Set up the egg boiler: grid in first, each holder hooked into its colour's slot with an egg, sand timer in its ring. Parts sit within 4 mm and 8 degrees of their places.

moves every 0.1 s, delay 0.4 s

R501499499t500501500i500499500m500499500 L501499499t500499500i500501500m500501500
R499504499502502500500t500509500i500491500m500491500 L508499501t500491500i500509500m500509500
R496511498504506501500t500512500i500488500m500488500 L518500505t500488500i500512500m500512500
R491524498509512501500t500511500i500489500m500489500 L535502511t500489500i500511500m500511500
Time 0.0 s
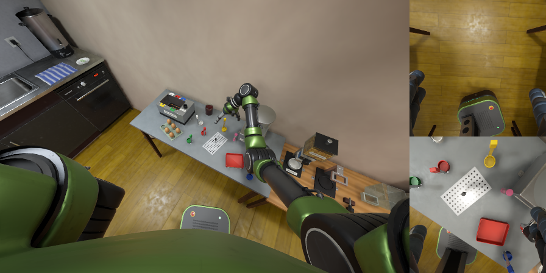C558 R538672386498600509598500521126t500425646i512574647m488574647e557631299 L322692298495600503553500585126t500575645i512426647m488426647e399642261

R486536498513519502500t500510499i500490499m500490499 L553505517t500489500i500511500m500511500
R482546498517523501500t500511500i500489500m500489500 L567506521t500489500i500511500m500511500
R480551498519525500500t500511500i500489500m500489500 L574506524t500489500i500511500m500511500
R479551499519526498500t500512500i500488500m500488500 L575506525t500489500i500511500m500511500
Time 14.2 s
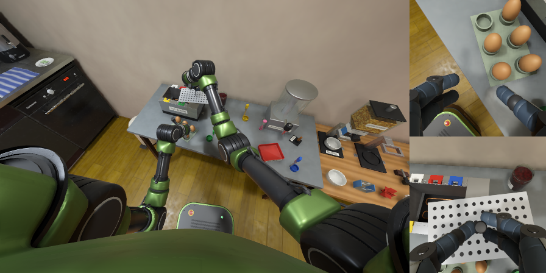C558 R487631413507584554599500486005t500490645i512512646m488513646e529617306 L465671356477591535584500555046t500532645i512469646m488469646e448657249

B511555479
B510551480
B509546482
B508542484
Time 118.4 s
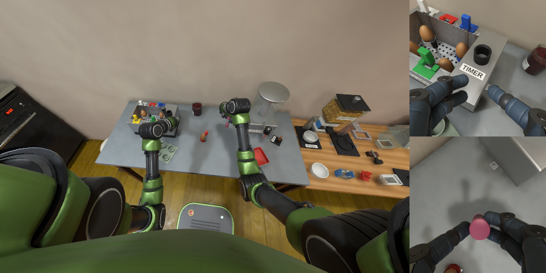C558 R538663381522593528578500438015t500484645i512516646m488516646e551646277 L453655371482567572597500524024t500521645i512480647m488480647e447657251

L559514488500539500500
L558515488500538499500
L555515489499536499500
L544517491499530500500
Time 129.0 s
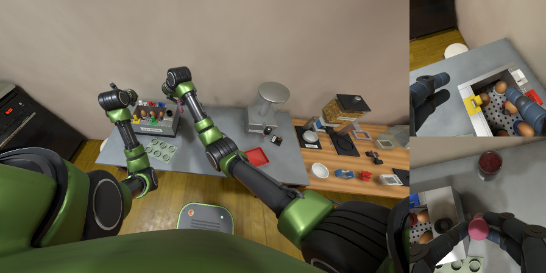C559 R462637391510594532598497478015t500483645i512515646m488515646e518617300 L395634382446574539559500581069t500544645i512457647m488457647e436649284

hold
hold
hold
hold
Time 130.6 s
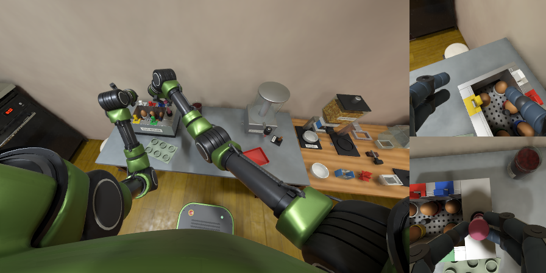C559 R445642394505594532599498490015t500483645i512515646m488515646e509604303 L395634382446574539559500581069t500544645i512457647m488457647e436649284

hold
R501502498
R501507498499500500500
R501511498
R501512498
R502510498
hold
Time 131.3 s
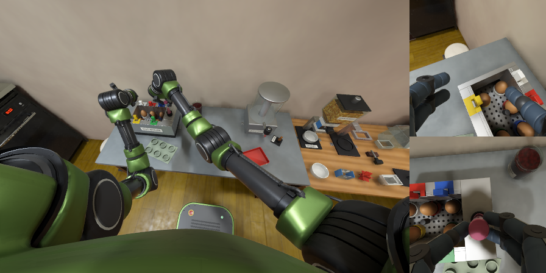C559 R445643394505594532599498490015t500483645i512515646m488515646e509604303 L395634382446574539559500581069t500544645i512457647m488457647e436649284

hold
hold
hold
hold
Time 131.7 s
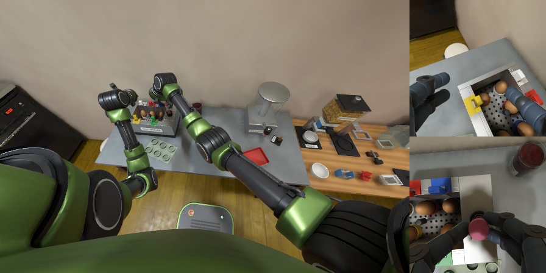C559 R445647393505595531599498490015t500483645i512515646m488515646e509605303 L395634382446574539559500581069t500544645i512457647m488457647e436649284

Rt500506498i500495499m500494498
Rt500500501i500499500m500499500
Rt500498500i500501500m500501500
R501500499t500497500i500503500m500503500
Rt500497500i500504500m500504500
Rt500492500i500509500m500509500
hold
Rt500495500
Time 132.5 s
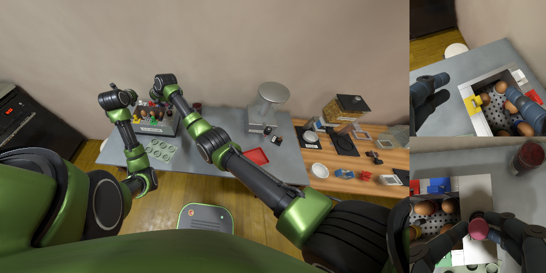C559 R445648393505595532599498490018t500481645i512516646m488517646e509605303 L395634382446574539559500581069t500544645i512457647m488457647e436649284

hold
hold
R501494498
R501485498
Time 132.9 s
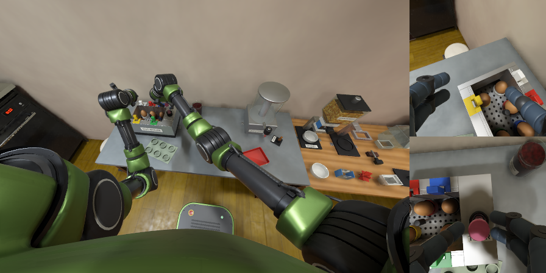C559 R445648394505595531599498490033t500474645i512524646m488524646e509605303 L395634382446574539559500581069t500544645i512457647m488457647e436649284

R500472492501500500500t500491500i500509500m500509500
R499460483502500501500t500483500i500517500m500517500
R498453472504500501500t500484500
R498448465505500501500
R498452465504500500500
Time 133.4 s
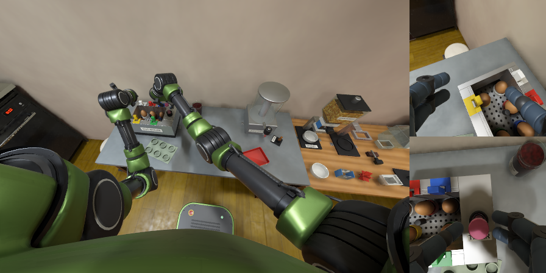C559 R445646393505595531599498490035t500474645i512526646m488526646e509605303 L395634382446574539559500581069t500544645i512457647m488457647e436649284

R499461472503500500500t500498500
R499475482502500500500
hold
R501495496
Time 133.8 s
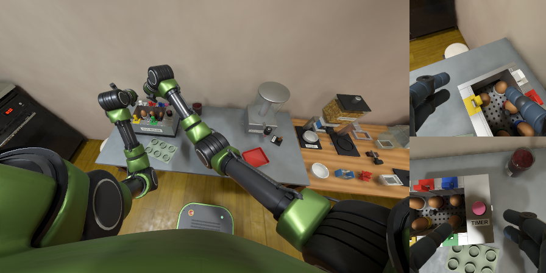C559 R444631386504593535600500490066t500458645i512541646m488541647e508610299 L395634382446574539559500581069t500544645i512457647m488457647e436649284

hold
hold
hold
hold
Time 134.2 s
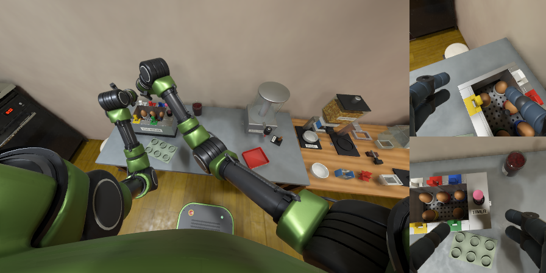C558 R444621379504592538600500490069t500456645i512542646m488542646e507612297 L395634382446574539559500581069t500544645i512457647m488457647e436649284

hold
hold
hold
R501499499
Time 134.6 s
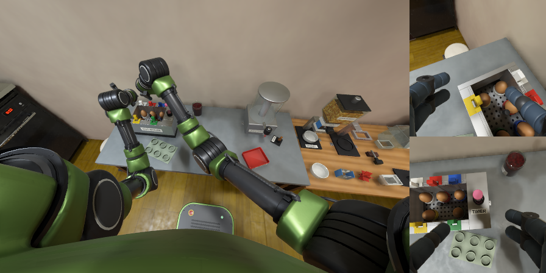C559 R444620378504592538600500490069t500456645i512542646m488542646e507612297 L395634382446574539559500581069t500544645i512457647m488457647e436649284

hold
hold
hold
hold
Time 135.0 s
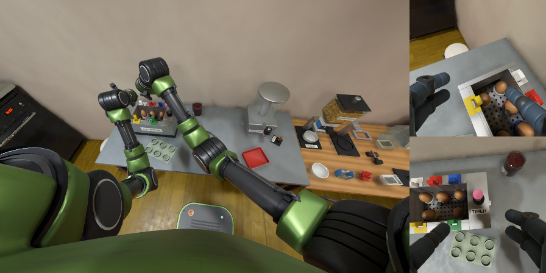C559 R444620378504592538600500490069t500456645i512542646m488542646e507612297 L395634382446574539559500581069t500544645i512457647m488457647e436649284

done
